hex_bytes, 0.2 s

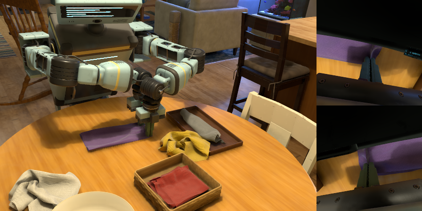R -40 699 1160, 3 100 -5, -88 0 -48, 2. L -4 704 1088, -3 100 4, 88 0 47, 2. Base. Camera 717, 2 47 88, 100 -5 0

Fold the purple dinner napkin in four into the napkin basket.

80E8017FE800800800F93800800800800800800F95800800800
